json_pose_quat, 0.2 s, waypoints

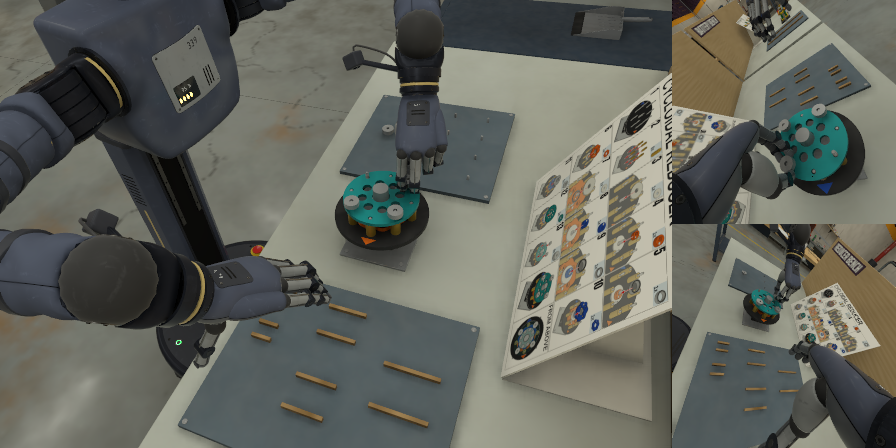R 540 -359 192, 0 0 -100, 34 94 0, 96, tips 15 -26 115, 21 119 115, 4 121 117, -12 121 113, -28 117 92. L 554 14 115, 0 1 -100, -43 90 1, 16, tips 14 -31 124, 25 -62 126, 6 -63 125, -10 -42 57, -22 -41 51. Base. Camera 830 -571 707, -41 55 -73, 85 51 -9
{"right": {"position": [0.540, -0.359, 0.192], "rotation": [0.000, 0.174, 0.985, 0.000], "gripper": 0.096, "thumb": [0.015, -0.026, 0.115], "index": [0.021, 0.119, 0.115], "middle": [0.004, 0.121, 0.117], "ring": [-0.012, 0.121, 0.113], "little": [-0.028, 0.117, 0.092]}, "left": {"position": [0.554, 0.014, 0.115], "rotation": [0.003, -0.220, 0.975, 0.005], "gripper": 0.016, "thumb": [0.014, -0.031, 0.124], "index": [0.025, -0.062, 0.126], "middle": [0.006, -0.063, 0.125], "ring": [-0.010, -0.042, 0.057], "little": [-0.022, -0.041, 0.051]}, "base": [0.000, 0.000, 0.000]}

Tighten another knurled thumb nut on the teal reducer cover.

{"right": {"position": [0.539, -0.359, 0.192], "middle": [0.004, 0.120, 0.117]}, "left": {"position": [0.552, 0.014, 0.115], "rotation": [0.000, -0.028, 1.000, 0.002], "gripper": 0.001, "thumb": [0.016, -0.043, 0.121], "index": [0.022, -0.053, 0.123], "middle": [0.006, -0.057, 0.123], "ring": [-0.011, -0.042, 0.057], "little": [-0.021, -0.041, 0.052]}}
